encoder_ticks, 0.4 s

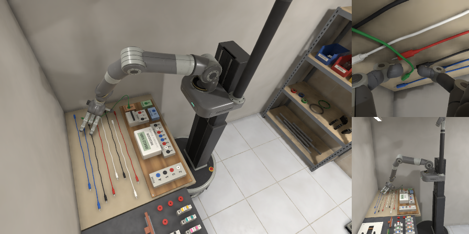R joints 5 73 -29 88 -67 -31 17, 692 -271 879, 43 -8 -90, 42 90 12, 25, tips 0 -25 158, 30 125 157, 0 23 160, -30 125 157. Torso joints 973. Base. Camera 624 669 1952, -34 -55 -76, -90 42 11
2101,2875,1720,3051,1287,1691,2240,25,0,-25,158,30,125,157,0,23,160,-30,125,157,973,0,0,2048

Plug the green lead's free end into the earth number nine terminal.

2110,2877,1711,2996,1183,1687,2353,24,0,-26,159,30,126,156,0,23,160,-30,125,157,973,0,0,2048
